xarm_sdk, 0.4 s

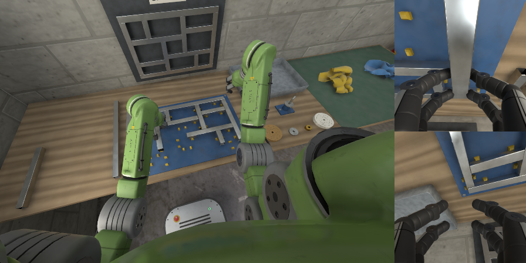R 586 -334 180, 44 -13 -89, 27 96 0, 35, tips 18 -25 146, 18 26 146, -18 25 146, -18 -25 146. L 550 74 75, 39 1 -92, 0 100 1, 19, tips 18 17 146, 18 -18 145, -18 -17 146, -18 18 145. Base. Camera 126 -18 663, 49 -13 -86, -25 -97 0
right.set_servo_cartesian([585.7, -334.4, 180.2, -179.9, 27.0, 164.1])
right.set_gripper_position(234)
right.move_thumb(18.3, -25.0, 146.2)
right.move_index(18.4, 25.6, 146.1)
right.move_middle(-18.4, 25.2, 146.3)
right.move_ring(-18.4, -25.2, 146.0)
left.set_servo_cartesian([550.2, 74.0, 74.6, 179.6, 23.3, -179.9])
left.set_gripper_position(127)
left.move_thumb(18.1, 17.3, 145.5)
left.move_index(18.4, -17.5, 145.4)
left.move_middle(-18.4, -16.9, 145.8)
left.move_ring(-18.4, 17.8, 145.3)
base.move(0.0, 0.0, 0.0)

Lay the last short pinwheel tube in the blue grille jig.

right.set_servo_cartesian([585.7, -334.6, 180.1, -179.8, 27.0, 164.1])
right.set_gripper_position(231)
right.move_thumb(18.3, -25.1, 146.2)
right.move_index(18.4, 24.9, 146.0)
right.move_middle(-18.4, 25.6, 146.2)
right.move_ring(-18.4, -25.3, 146.0)
left.set_servo_cartesian([529.8, -22.6, 66.3, 179.5, 22.7, -180.4])
left.set_gripper_position(26)
left.move_thumb(18.1, -1.0, 137.1)
left.move_index(18.4, 9.7, 132.7)
left.move_middle(-18.4, 13.2, 131.2)
left.move_ring(-18.4, -9.7, 131.9)
base.move(-0.1, 0.0, 0.0)
